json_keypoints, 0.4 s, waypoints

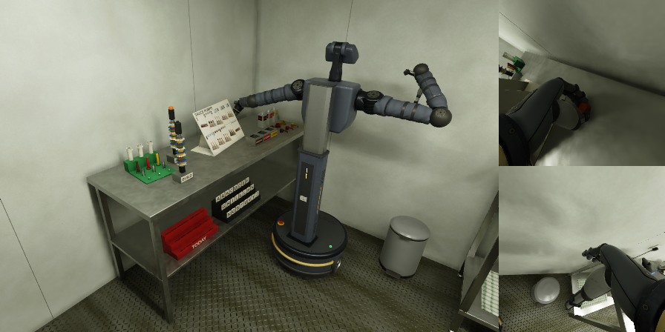R 331 -429 1179, 0 0 -100, 87 -50 0, 96, tips 15 -12 123, 21 106 124, 4 106 125, -13 107 122, -28 104 102. L 79 831 816, 0 0 -100, 87 -50 0, 16, tips 16 -33 123, 24 -64 125, 4 -64 124, -10 -40 60, -21 -40 54. Base. Camera -1595 -652 1613, 71 54 -46, 61 -79 2
{"right": {"points": [330.8, -429.3, 1298.7, 280.3, -400.5, 1178.8, 380.8, -458.4, 1178.6], "thumb": [14.9, -12.1, 123.1], "index": [21.1, 105.6, 124.2], "middle": [4.0, 106.3, 125.3], "ring": [-12.5, 106.7, 121.6], "little": [-28.1, 104.4, 102.2]}, "left": {"points": [78.7, 831.2, 935.7, 94.6, 822.3, 815.7, 63.3, 840.3, 815.7], "thumb": [15.5, -33.1, 123.5], "index": [24.2, -64.3, 124.8], "middle": [4.4, -64.0, 124.4], "ring": [-9.5, -39.7, 60.0], "little": [-21.0, -39.5, 54.3]}, "base": [0.0, 0.0, 0.000]}

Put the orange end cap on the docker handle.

{"right": {"points": [330.8, -429.5, 1298.7, 280.3, -400.6, 1178.8, 380.8, -458.6, 1178.6], "thumb": [14.9, -12.0, 123.1]}, "left": {"points": [91.1, 827.7, 981.6, 99.3, 820.8, 861.6, 83.4, 834.6, 861.6], "thumb": [17.3, -59.6, 112.1], "index": [21.9, -49.4, 119.8], "middle": [5.4, -49.9, 118.8], "ring": [-10.0, -41.1, 56.8], "little": [-21.1, -40.8, 51.4]}, "base": [0.7, 0.0, 0.000]}
